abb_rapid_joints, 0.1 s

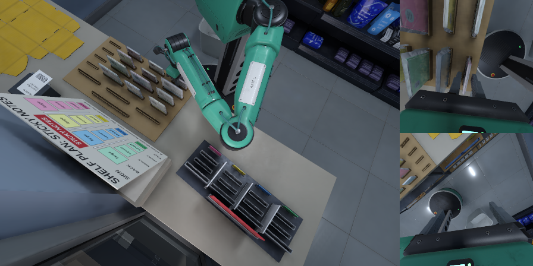R joints 153 82 -118 119 -65 115 -139, 378 -441 339, 0 1 -100, 0 -100 -1, 110. L joints 74 44 -85 137 78 -94 27, 367 144 54, -1 0 -100, -90 -43 0, 24. Torso joints 582. Base. Camera 591 595 795, -23 -24 -94, -86 51 8
T_ROB_R: MoveAbsJ [152.5,82.0,-118.0,119.2,-64.8,115.1,-139.1], vmax, fine, tool0;
T_ROB_R: g_MoveTo 110.0;
T_ROB_L: MoveAbsJ [73.7,44.3,-84.9,137.3,77.6,-94.2,27.5], vmax, fine, tool0;
T_ROB_L: g_MoveTo 23.8;
Set_torso [582.3];
Set_base [0.0,0.0,0.0];

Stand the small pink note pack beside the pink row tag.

T_ROB_L: MoveAbsJ [73.8,44.2,-84.9,137.2,77.8,-94.2,27.5], vmax, fine, tool0;
T_ROB_L: g_MoveTo 0.0;
Set_base [0.0,-0.1,0.0];
